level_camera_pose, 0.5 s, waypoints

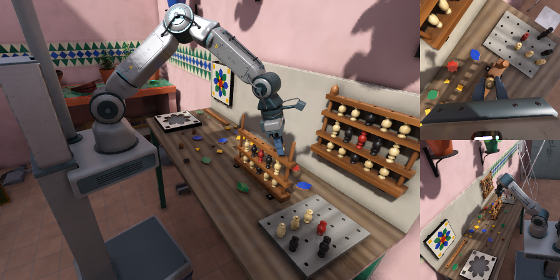R 244 374 626, 32 94 -12, -38 1 -93, 21. Base. Camera 564, 0 48 88, 100 -1 0
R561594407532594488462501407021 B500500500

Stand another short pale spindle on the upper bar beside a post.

R561594407532594488462501407036
